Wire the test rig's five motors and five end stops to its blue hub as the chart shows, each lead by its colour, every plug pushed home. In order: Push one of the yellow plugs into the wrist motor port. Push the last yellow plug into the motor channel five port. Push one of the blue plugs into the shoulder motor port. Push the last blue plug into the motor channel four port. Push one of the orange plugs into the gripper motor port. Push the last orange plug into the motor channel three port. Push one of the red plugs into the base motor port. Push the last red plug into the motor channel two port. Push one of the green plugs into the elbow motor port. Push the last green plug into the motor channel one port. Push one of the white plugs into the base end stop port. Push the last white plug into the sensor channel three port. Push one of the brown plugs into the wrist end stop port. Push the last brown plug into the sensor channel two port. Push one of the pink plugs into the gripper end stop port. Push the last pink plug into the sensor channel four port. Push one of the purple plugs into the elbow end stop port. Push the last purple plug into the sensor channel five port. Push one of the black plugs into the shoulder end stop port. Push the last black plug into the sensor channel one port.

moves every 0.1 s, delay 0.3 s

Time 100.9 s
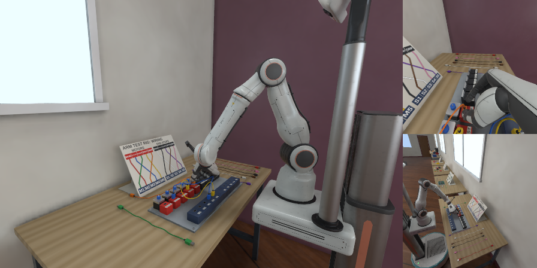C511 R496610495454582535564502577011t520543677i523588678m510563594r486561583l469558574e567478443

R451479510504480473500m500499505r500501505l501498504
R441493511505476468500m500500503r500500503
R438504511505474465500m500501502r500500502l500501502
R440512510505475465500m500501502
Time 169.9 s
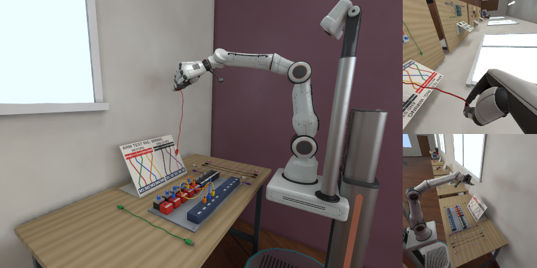C511 R466490531436560548438496422000t517552676i522582678m510564588r485561579l469560572e618472490

R489499479498500503500
R493499486
R496499492499499502500t504519494i503481493
R499500497t504516495i503483494
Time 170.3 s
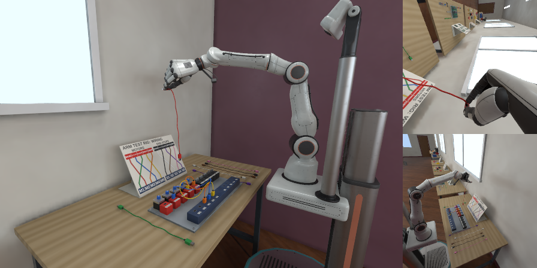C511 R454490513432558545440492420000t517552676i522582678m510564588r485561579l469560572e614473489

Rt504511497i502488496
hold
Rt503512497
hold
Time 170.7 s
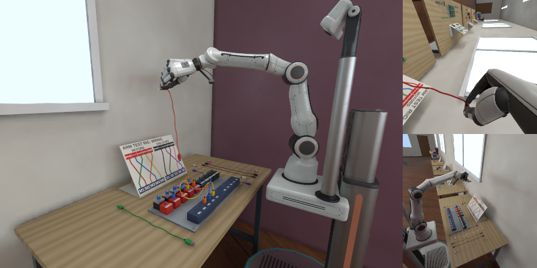C511 R451490508431557544440490420000t517552676i522582678m510564588r485561579l469560572e612473489

hold
hold
R503499502
hold
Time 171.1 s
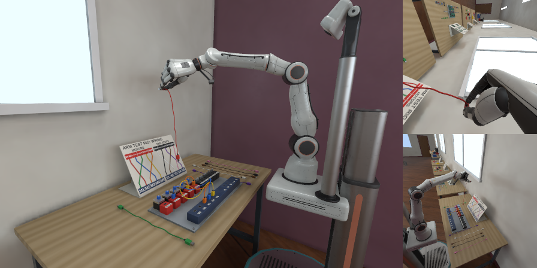C511 R451490508431557544441489420001t518551677i523582678m510564588r485561579l469560572e612473489

hold
hold
hold
hold
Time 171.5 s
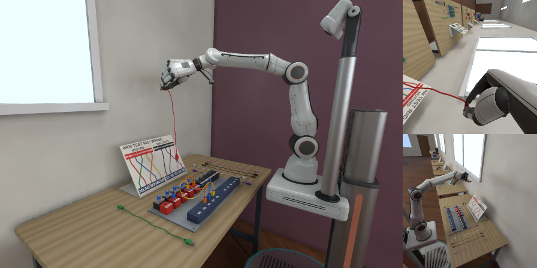C511 R451490509431557544441489420001t518551677i523582678m510564588r485561579l469560572e613473489

B499505500
B496515500
B493528500
B490539500
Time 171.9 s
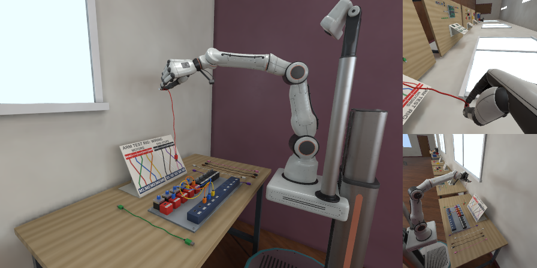C511 R451490509431557544441489420001t518551677i523582678m510564588r485561579l469560572e613473489

B488548500
B486554500
B485560500
B485562501
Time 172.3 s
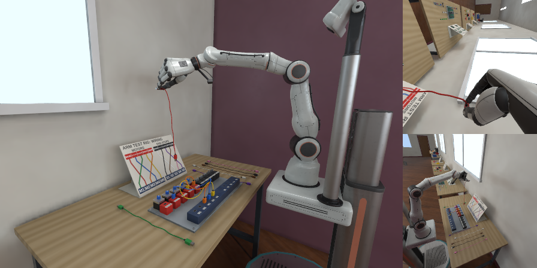C511 R448490499430557544441489420001t518551677i523582678m510564588r485561579l469560572e609473478

B485562501
B485560500
B485557500
R502498501500500500500 B487550500
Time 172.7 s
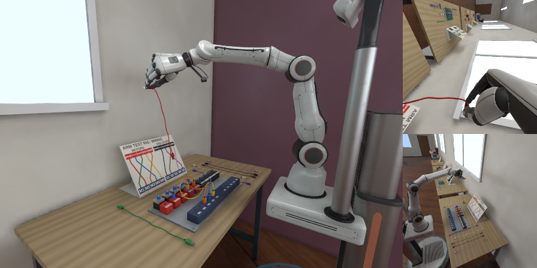C511 R441490477431557544441489420001t518551677i523582678m510564588r485561579l469560572e601473453

B490540500
B493530500
B495520500
hold
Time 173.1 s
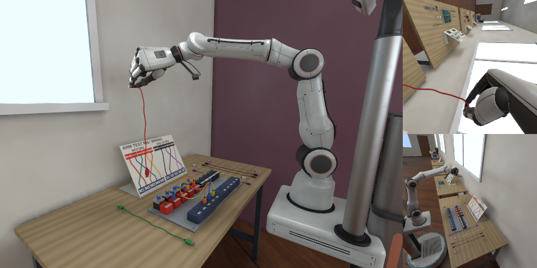C511 R432490448431557544441490420001t518551677i523582678m510564588r485561579l469560572e594473429

R502499502
Rt501513496
hold
hold
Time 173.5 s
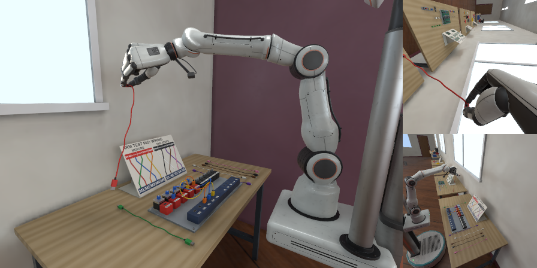C511 R430490440431557544440490420001t518551677i523582678m510564588r485561579l469560572e591473420

hold
hold
hold
hold
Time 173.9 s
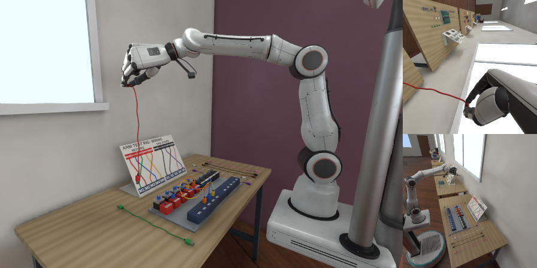C511 R430490440431557544441490420001t517551677i523583678m510564588r485561579l469560572e591473420

hold
hold
hold
hold
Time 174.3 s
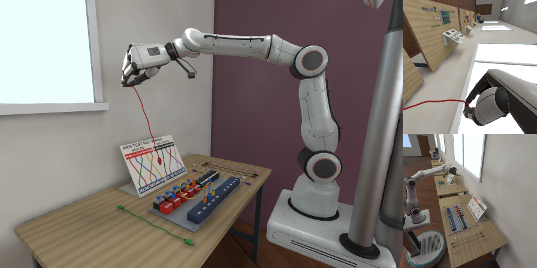C511 R430490440431557544441490420001t517551677i523583678m510564588r485561579l469560572e591473420

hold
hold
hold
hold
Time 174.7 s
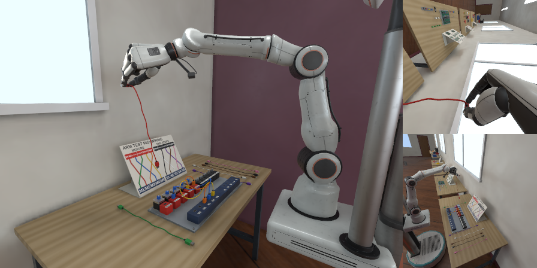C511 R430490440431557544441490420001t517551677i523583678m510564588r485561579l469560572e591473420

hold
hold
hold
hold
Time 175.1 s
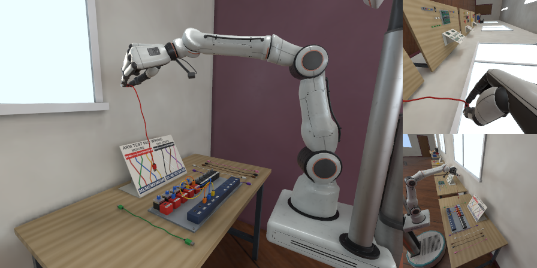C511 R430490440431557544441490420001t517551677i523583678m510564588r485561579l469560572e591473420

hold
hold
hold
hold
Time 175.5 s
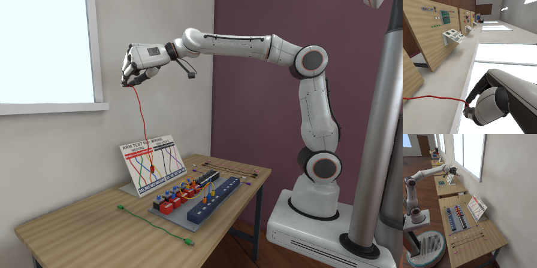C511 R430490440431557544441490420001t517551677i523583678m510564588r485561579l469560572e591473420

Rt503512497
hold
hold
hold
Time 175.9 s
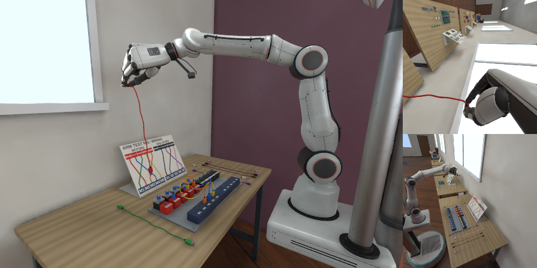C511 R430490440431557544441490420001t517551677i523583678m510564588r485561579l469560572e591473420

hold
hold
hold
hold
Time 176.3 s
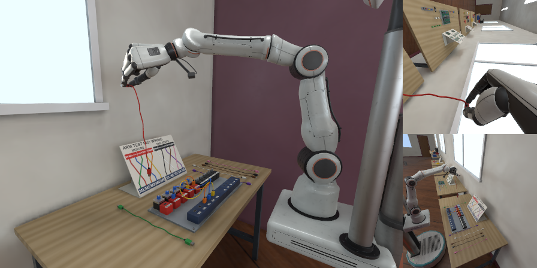C511 R430490440431557544441490420001t517551677i523582678m510564588r485561579l469560572e591473420

hold
hold
hold
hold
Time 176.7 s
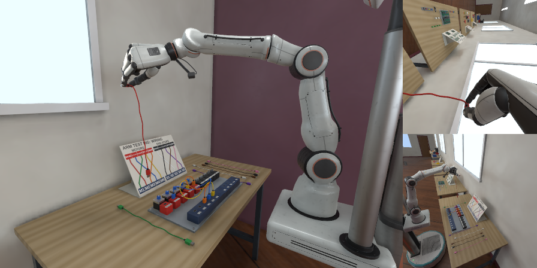C511 R430490440431557544441490420001t517551677i523582678m510564588r485561579l469560572e591473420

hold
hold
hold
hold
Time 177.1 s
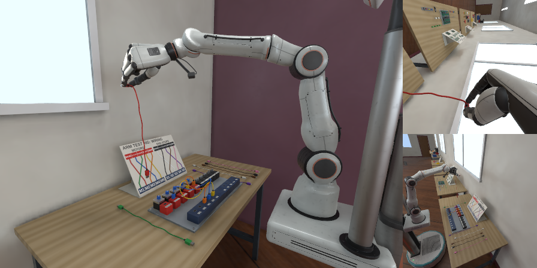C511 R430490440431557544441490420001t517551677i523582678m510564588r485561579l469560572e591473420

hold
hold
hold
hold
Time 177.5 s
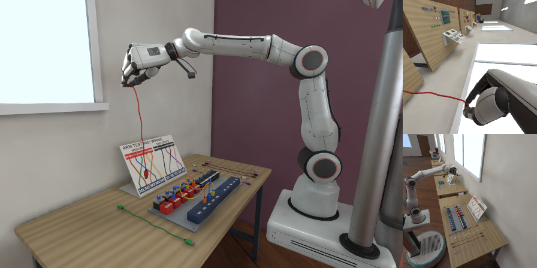C511 R430490440431557544441490420001t517551677i523582678m510564588r485561579l469560572e591473420

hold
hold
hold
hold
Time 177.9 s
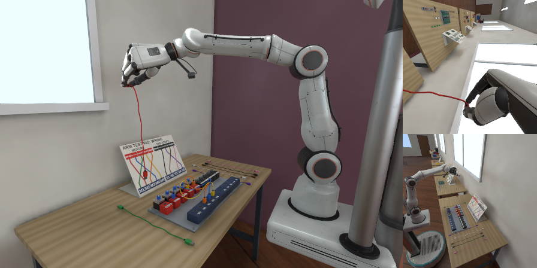C511 R430490440431557544441490420001t517551677i523582678m510564588r485561579l469560572e591473420

R500499502494498502500
R497500503487497503500
R494500505483496505500t503514496i502487496
R490501504481495507500t503516495i502484495
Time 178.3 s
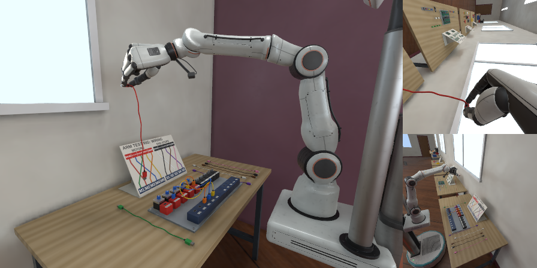C511 R430490440431557544441490420001t517551677i523582678m510564588r485561579l469560572e591473420

R486501504480496509500t503519494i503482494
R484501503479497510500t504521493i504479492
R483500503479499511500t504524492i504477491
R482500504479500512500t505525491i504475490
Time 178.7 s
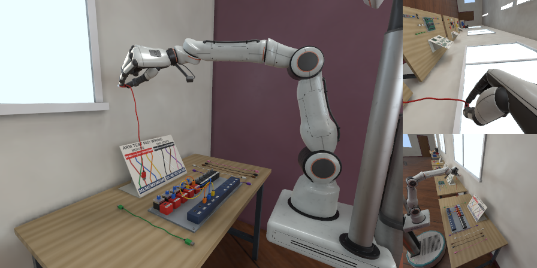C511 R427490440424559527447467422001t517551677i522583679m510564588r485561579l469560572e589473423

R482501503479501513500
R481502503479504513500
R480501503480506512500
R480502503480508512500
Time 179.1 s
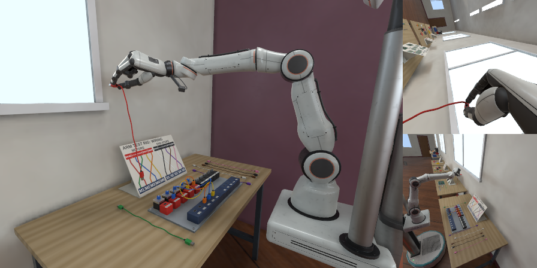C511 R418490440414551508457437435000t517552676i523582678m510564588r485561579l469560572e583475426

R480502502480510512500
R479502501481512511500
R479503500482513509500
R478504500483514508500
